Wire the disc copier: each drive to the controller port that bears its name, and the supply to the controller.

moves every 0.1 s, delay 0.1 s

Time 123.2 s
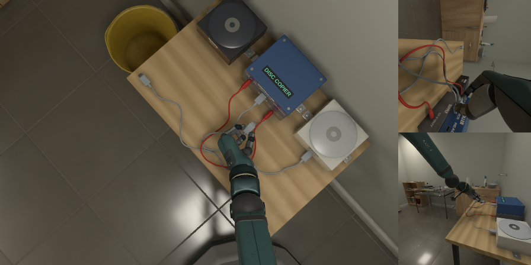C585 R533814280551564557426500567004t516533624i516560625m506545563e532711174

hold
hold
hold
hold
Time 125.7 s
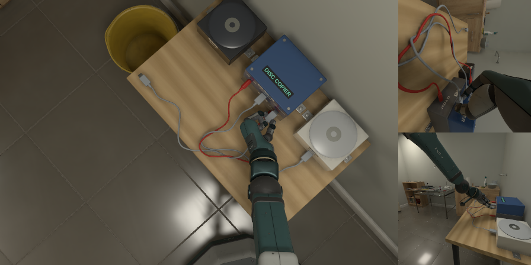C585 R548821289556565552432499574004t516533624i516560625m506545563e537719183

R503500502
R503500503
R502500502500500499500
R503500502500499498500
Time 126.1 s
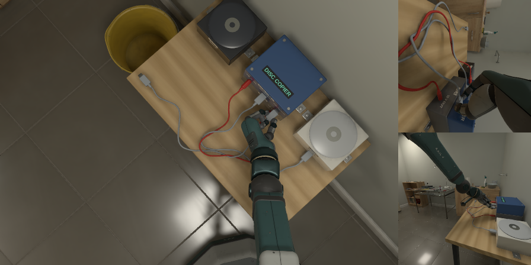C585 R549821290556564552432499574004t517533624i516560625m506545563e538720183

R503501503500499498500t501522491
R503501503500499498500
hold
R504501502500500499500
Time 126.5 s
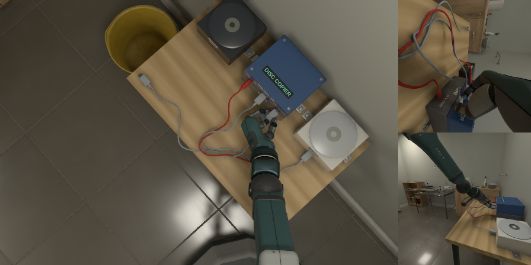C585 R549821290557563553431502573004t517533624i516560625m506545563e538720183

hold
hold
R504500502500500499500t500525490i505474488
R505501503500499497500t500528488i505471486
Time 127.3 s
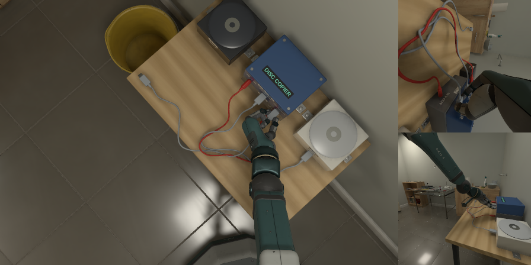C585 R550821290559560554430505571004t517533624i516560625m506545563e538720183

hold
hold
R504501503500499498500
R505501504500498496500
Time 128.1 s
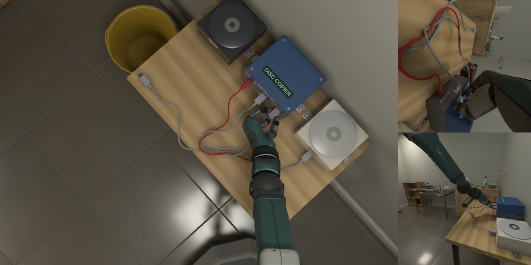C585 R550821291560558555429508570004t517533624i516560625m506545563e538721184

R499500499501505508500
R498499497501505508500
R498499497500503505500
hold
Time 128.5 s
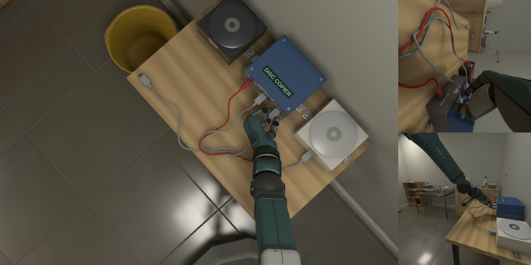C585 R550821291557564552433499574004t515533624i516560625m506545563e538720183

hold
R500499499 B500500500
hold
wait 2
R500500500
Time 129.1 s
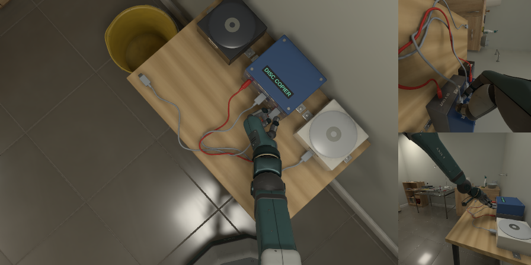C585 R550821291556565551433499574004t514533624i516559625m506545563e538720183

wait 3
R500499499t503527488
Rt501513496i502486495
Rt500499500i500501500
Rt500498500i500502500
Rt500496500i500504500
R500500500t500490500i500510500m500499503
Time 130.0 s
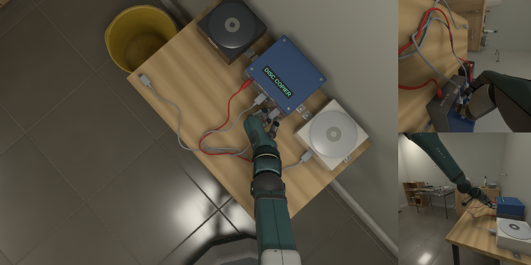C585 R550821291556565551433499574007t514531624i515562626m506545563e538720183

Rt501490500i500511499m500500504
Rt501494500i500507499m500497506
Ri500502500m500499507
Rm500500506
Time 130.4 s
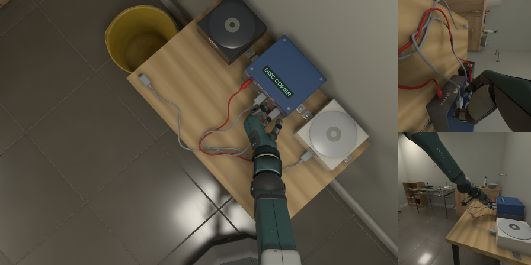C585 R550821291556565551433499574021t515522624i515572625m506544567e538720183

Rm500501505
R497497497
R493493493500499500500
R488488489500498501500
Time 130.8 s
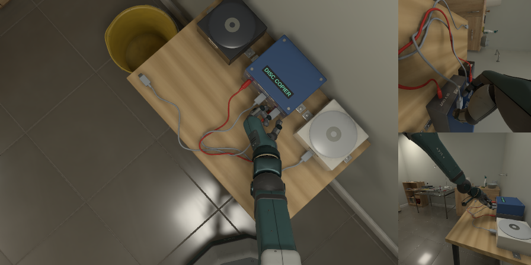C585 R550820290556565551433499574020t515522624i515572626m506543574e538720183

R484485488
R477482491500501507500
R469479496500504515500
R466479502500508521500
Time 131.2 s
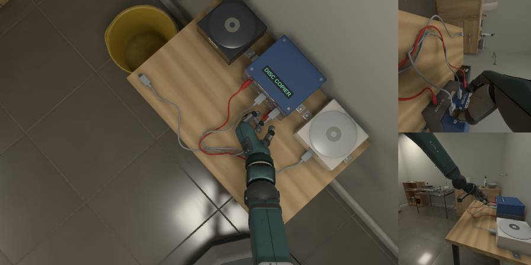C585 R543814286553567552432496573020t515522624i515572626m506543574e536714178

R466483508499510524500
R467486511499511525500
R467487512499511525500
R467487511499511525500
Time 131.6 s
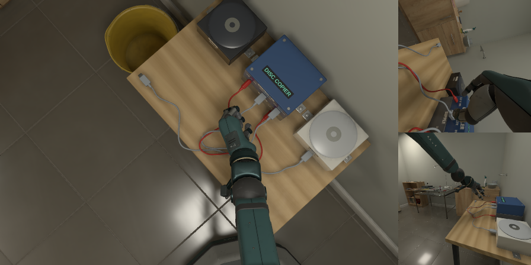C585 R528807288534582546447477582020t515522624i515572626m506543574e532712175

R467488511498511525500
R470489510498510522500
R475491508498508518500
R484495504499505512500
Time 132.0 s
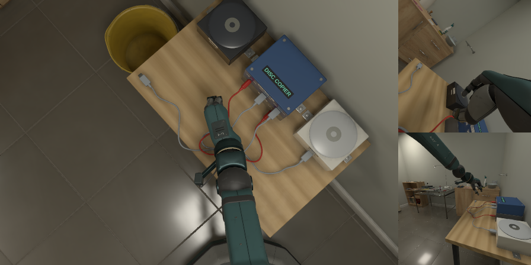C585 R514803293510591540472464589020t515522624i515572626m506543574e528713176

R493498502
hold
R500499500500500500500
hold
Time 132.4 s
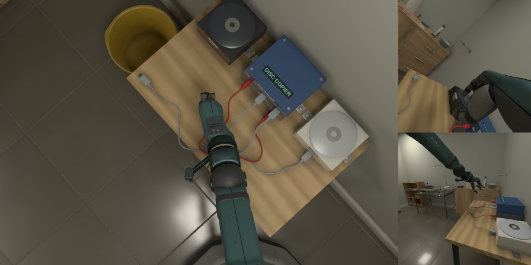C585 R510801294502592538480463591020t515522624i515572626m506543574e527713176

hold
B503500497
B512500489
B525500479
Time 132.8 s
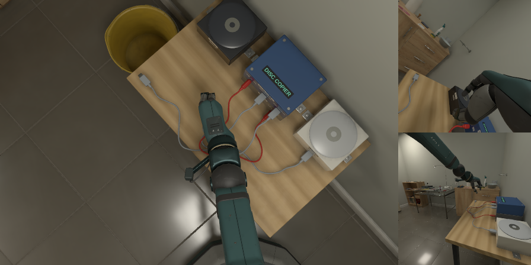C585 R510801294502592538480463591020t515522624i515572626m506543574e527713176

B537499469
B547498460
R501500500 B556498452
B562497449
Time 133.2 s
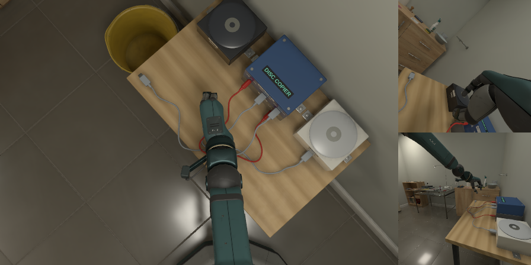C585 R511801294505592538488463592020t515522624i515572626m506543574e518713175

B565497445
R501501500 B566497443
B564497446
B559497448
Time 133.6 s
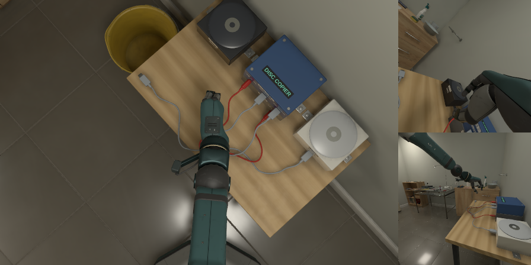C585 R512801294511592537503463593020t515522624i515572626m506543574e500713176

B553497454
B544498463
R500500500 B534499473
B522499483
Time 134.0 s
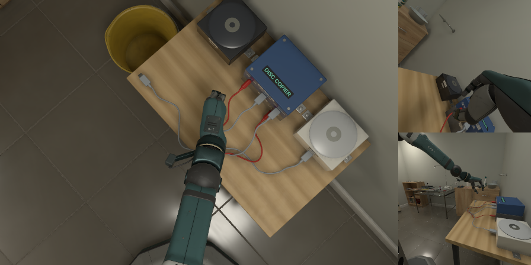C585 R514801294517592535516463591020t515522624i515572626m506543574e485713179

R500499500 B510499491
hold
R501500500
hold
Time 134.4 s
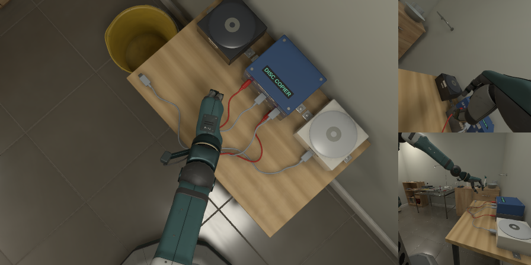C585 R513801295517592534518463591020t515522624i515572626m506543574e481713180

hold
hold
R492504502502503506500t500499501 B500500500
R483509504504506513500t500505500i500493499m500500499
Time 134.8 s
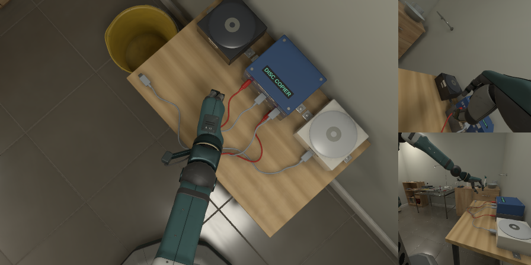C585 R513801294517592534518463591020t515522624i515572626m506543574e481713180

R475514507505509520500t500500501i500499500m500500501
R471516508506511524500t501509498i501491498m500500499
R468518508507512526500t500499500i500502500m500500501
R467518508507512526500
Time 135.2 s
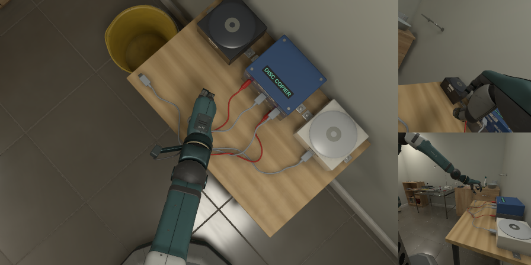C585 R503807297497592540539464585016t515524624i516568625m507543574e479715183

R467518509506511527500
R467519509505511527500
R466521509505511527500
R466524511505511526500
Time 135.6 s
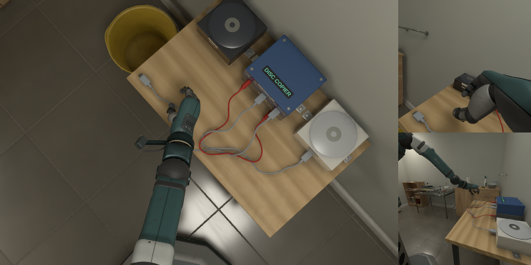C585 R488814301471581550564478573018t515524624i516570625m507543574e476720188

R471531514503509522500
R476537516502506517500
R485534515502503510500
R492526511
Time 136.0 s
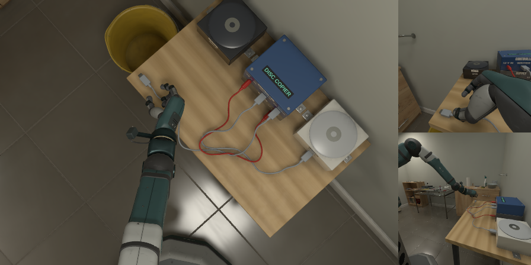C585 R475826307454566559577498563018t515523624i516570625m507543574e472730197

R498513505
R500504501
hold
hold
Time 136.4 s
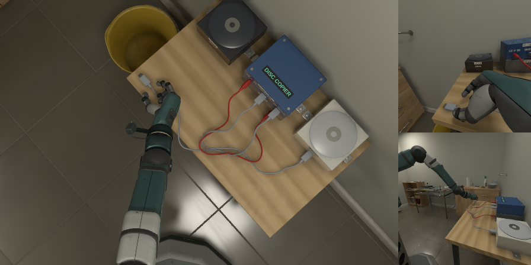C585 R473833310452564560578500563018t515523624i516570625m507543574e472737201

R497503506499499500500
R493507512
R491510514500498500500
R491512513
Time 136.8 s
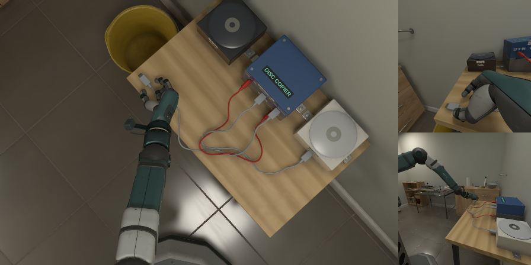C585 R471835314451565559577500564018t515523624i516570625m507543574e471739202

R494512509500499500500
R497510505
R499507502
R499505500
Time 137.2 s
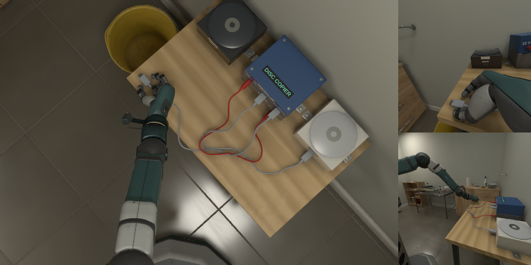C585 R469840317450565558576500565018t515523624i516570625m507543574e470745205

R500503500
hold
R500501500
R500501500
Rt499505500i500497500
hold
Rt499505500i499496500
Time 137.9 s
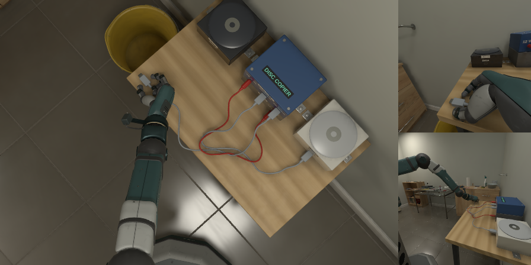C585 R469841317450564558576500565017t516524624i516570625m507543574e470746205

Rt499505500i500496500
Rt499505500
Ri500496500
Rt499505500i500496500
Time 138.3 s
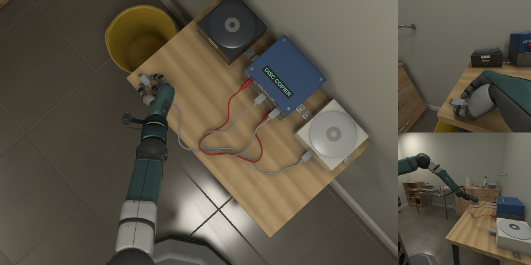C585 R469841317450564558576500565010t516530625i516566625m507543574e470746205

Rt499505500i500496500
Rt499505500i500495500
Rt499505498i500496499
Rt500513495i502487496m500500497
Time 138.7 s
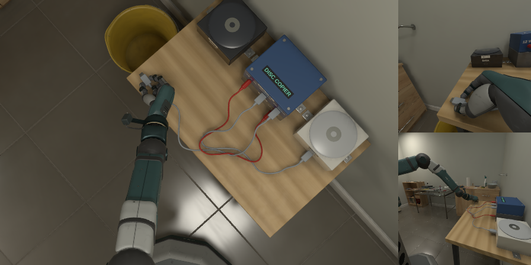C585 R469841317450564558576500565005t516533625i516563626m507543574e470746205

Rt501521491i503479491
R500500500t502523491i504477491m500500497
R500494500i504477491m500500497
R500486499t501519493i503481493m500500497
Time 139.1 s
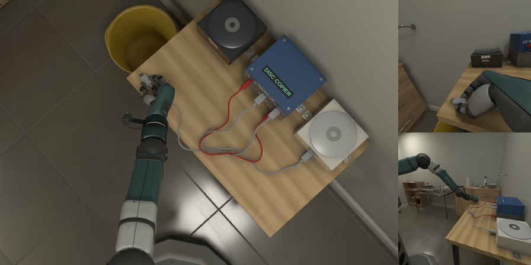C585 R469841317450564558576500565003t516535624i515561625m507543572e470746205

R504478496t501513496i502487496m500500497
R509474491500501500500t500510497i501490497m500500497
R518472481500503500500i502490497m500500497
R527471471500505500500m500500497
